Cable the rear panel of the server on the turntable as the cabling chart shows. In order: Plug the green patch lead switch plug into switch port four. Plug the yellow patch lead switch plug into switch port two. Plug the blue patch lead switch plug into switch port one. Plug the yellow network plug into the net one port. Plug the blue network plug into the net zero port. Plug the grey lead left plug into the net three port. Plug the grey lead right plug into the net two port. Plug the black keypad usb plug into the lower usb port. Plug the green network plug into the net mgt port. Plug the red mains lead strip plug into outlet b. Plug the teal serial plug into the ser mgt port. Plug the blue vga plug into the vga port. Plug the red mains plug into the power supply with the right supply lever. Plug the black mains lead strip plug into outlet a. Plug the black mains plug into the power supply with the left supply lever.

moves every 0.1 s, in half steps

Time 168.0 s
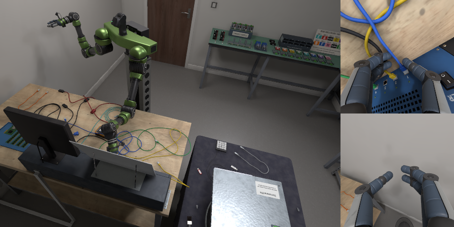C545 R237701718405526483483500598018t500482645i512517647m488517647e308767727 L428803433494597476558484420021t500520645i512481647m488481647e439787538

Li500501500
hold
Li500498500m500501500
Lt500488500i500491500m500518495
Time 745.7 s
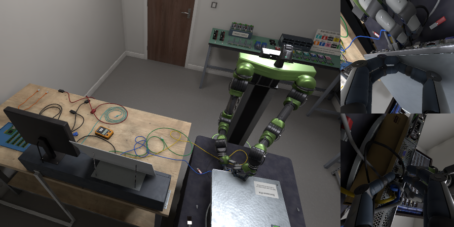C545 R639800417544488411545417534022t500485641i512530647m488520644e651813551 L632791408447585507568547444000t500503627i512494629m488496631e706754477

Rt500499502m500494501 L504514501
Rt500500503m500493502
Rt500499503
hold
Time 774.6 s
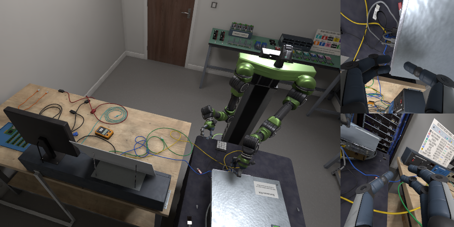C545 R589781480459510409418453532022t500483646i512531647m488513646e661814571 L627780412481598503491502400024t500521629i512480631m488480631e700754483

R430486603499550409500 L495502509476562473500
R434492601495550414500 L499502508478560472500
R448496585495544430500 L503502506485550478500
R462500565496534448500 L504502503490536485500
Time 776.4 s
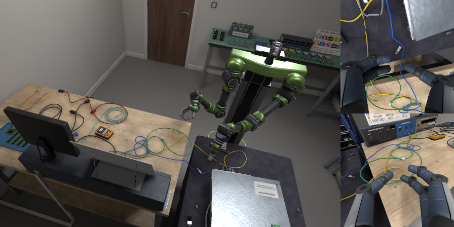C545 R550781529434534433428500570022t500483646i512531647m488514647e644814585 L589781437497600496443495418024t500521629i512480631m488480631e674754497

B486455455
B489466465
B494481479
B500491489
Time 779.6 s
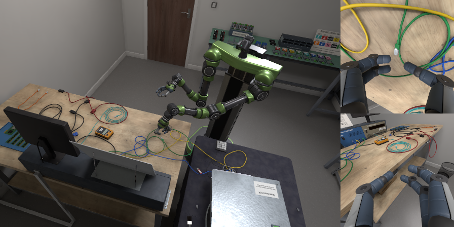C545 R500781591417534457454500589022t500483646i512531647m488513647e605814618 L510795491496600497420495440024t500521629i512480631m488480631e607762525

hold
L503516512503506496500
L507532521507510491500
L508546531508516487500
L508550535508516487500
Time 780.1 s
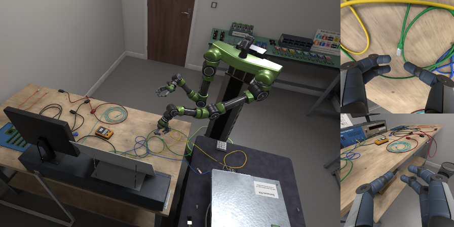C545 R500781591417534457454500589022t500483646i512531647m488513647e605814618 L510800494499600500418499443024t500521629i512480631m488480631e607761526

L506550530507512489500
L503548522
L501540512
L500530504
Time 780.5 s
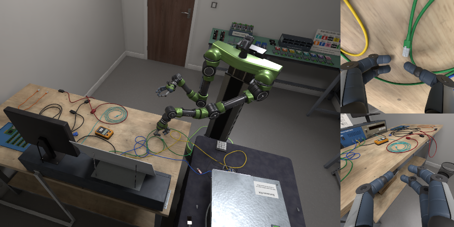C545 R500781591417534457454500589022t500483646i512531647m488513647e605814618 L510807498504600503415505448024t500521629i512480631m488480631e606761527

L495518495
L490508487
L485502480
L487500477
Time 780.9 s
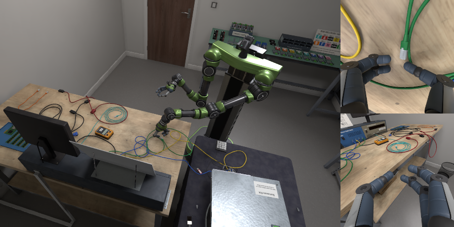C545 R500781591417534457454500589022t500483646i512531647m488513647e605814618 L509810496505600503415505448023t500521629i512480631m488480631e605757526

L495498474
L506498471
L518500470499500504500t500501501
L525500471497500506500
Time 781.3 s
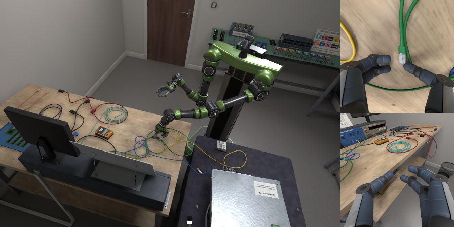C545 R500781591417534457454500589022t500483646i512531647m488513647e605814618 L508810493504600503415505448023t500521629i512480631m488480631e604755523

L522500479497500506500
hold
hold
hold
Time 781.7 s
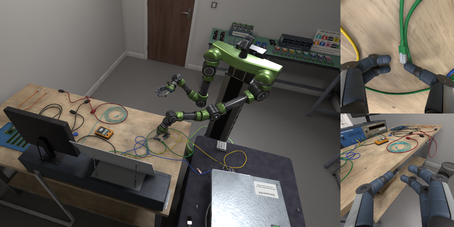C545 R500781591417534457454500589022t500483646i512531647m488513647e605814618 L510810489501600501415502448024t500521630i512480631m488480631e607761523

hold
hold
L502492502
L502486502498498502500
L503480494495492509500
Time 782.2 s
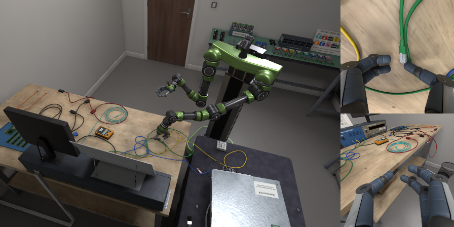C545 R500781591417534457454500589022t500483646i512531647m488513647e605814618 L510809489501600501415501448024t500521630i512480631m488480631e608761523

L504478483490486515500
L505480479486482518500
L507486477486480520500
L505490479486480520500
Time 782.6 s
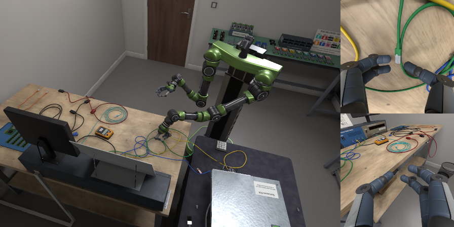C545 R500781591417534457454500589022t500483646i512531647m488513647e605814618 L510807486493600495420491441024t500522630i512480631m488480631e611767524

L504492481486482518500
L502494488490488513500
L503496494
hold
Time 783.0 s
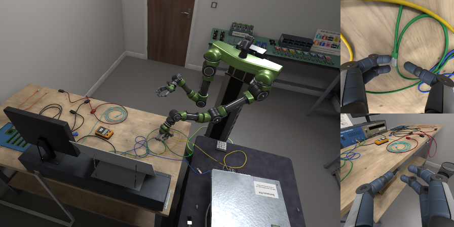C545 R500781591417534457454500589022t500483646i512531647m488513647e605814618 L510806484486598488426481436024t500522630i512480631m488480631e613772525

hold
hold
L504506500498500502500
L506510501495500505500
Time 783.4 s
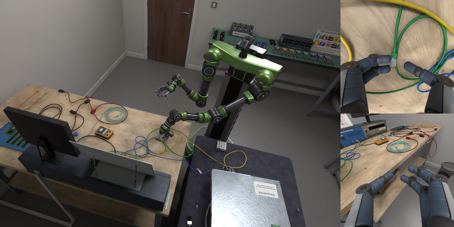C545 R500781591417534457454500589022t500483646i512531647m488513647e605814618 L510806484485598487426480436024t500522630i512480631m488480631e613772526

L506516501493502507500
L506516501493502509500
L504512501495502507500
L504510501
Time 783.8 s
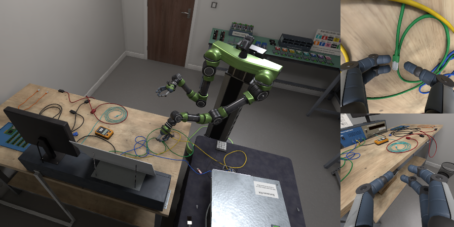C545 R500781591417534457454500589022t500483646i512531647m488513647e605814618 L511809484481597484426475437024t500522630i512480631m488480631e616776527

hold
L504502500498500502500
hold
hold
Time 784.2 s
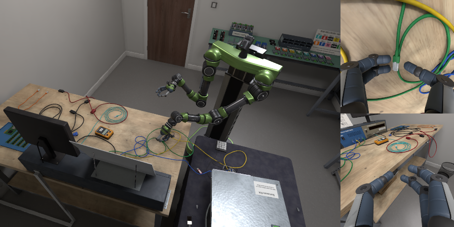C545 R500781591417534457454500589022t500483646i512531647m488513647e605814618 L511809484480597483426474438024t500522630i512480631m488480631e617777527

hold
Lt500495500i500504500m500504500
Li500505500m500505500
Lt500495500i500505500m500505500
Lt500495500i500505500m500505500
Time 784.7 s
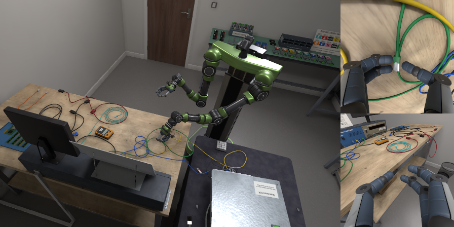C545 R500781591417534457454500589022t500483646i512531647m488513647e605814618 L511809484480597483426474438015t500517630i512484631m488484631e617778527

Lt500495500i500505500m500505500
Lt500495500i500505500m500505500
Lt500500499i500499500m500505500
Lt500495496i500504498m500503498
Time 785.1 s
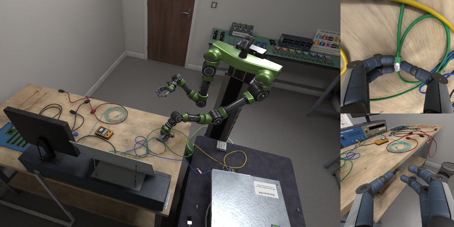C545 R500781591417534457454500589022t500483646i512531647m488513647e605814618 L511809484480597483426474438009t500514631i512487631m488489631e617778527

Lt500489492i500508495m500506495
Lt500485490i500511494m500508494
Lt500487492
hold
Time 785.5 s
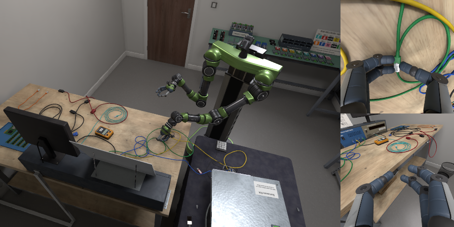C545 R500781591417534457454500589022t500483646i512531647m488513647e605814618 L511809484480597483426474438007t500512628i512487630m488489630e617778527

hold
Ri500492500m500503500 L492472513
R502498500i500488500 L479446529
R498496496i500488500 L467416542
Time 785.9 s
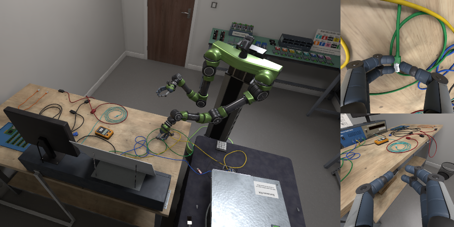C545 R500781591417534457454500589019t500483646i512523647m488516647e605814618 L509805486480597483426474438007t500512628i512487630m488489630e616776528

R491494489502502504500t500502499i500500499m500499499 L463402547504498500500
R478490470511508525500t500499500i500495500m500500499 L470402538517492504500
R468486450524514549500t500499500m500501500 L483410522533482508500
R467482431539516568500 L495424507546476510500
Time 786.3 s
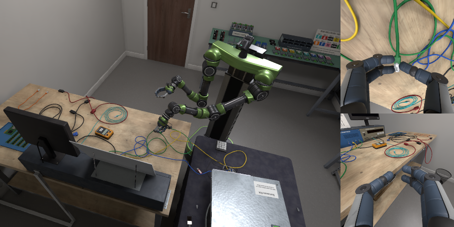C545 R495779586411525463459488590017t500483645i512518647m488516646e607814618 L504791492478597492431479431007t500512628i512487630m488489630e609767528

R472476423550514574500 L503432496552472512500t500489494i500511494m500509495
R482472416560510575500 L507438491554470511500
R491470412566508575500 L509440491556468511500
R501468409569504572500 L511440489556468509500
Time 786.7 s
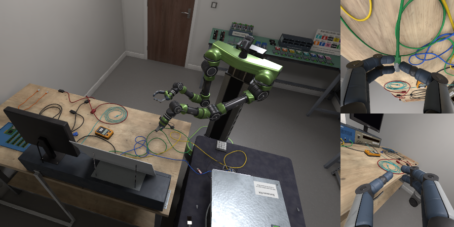C545 R492775573404497472478447582017t500482645i512516647m488516647e612814619 L504781491472595516444497417007t500512628i512487630m488489630e608761522

R508466404571502570500 L510440487556468509500
R514468402575502565500 L512440484556470509500
R516470397576502561500 L514440482556470509500
R516472397578504559500 L514442482556470509500
